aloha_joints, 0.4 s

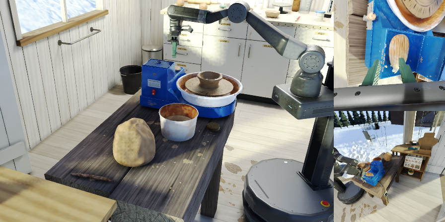R joints 38 70 17 31 101 -14, 659 -399 210, 18 50 -85, 30 79 53, 37. Torso joints 475. Base. Camera 1151 1326 801, -23 -85 -47, -97 25 1
[0.666, 1.223, 0.302, 0.539, 1.770, -0.241, 0.34, 0.475, 0.000, 0.000, 0.000]

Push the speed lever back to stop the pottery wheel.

[0.741, 1.205, 0.338, 0.599, 1.796, -0.095, 0.31, 0.475, 0.000, 0.000, 0.000]
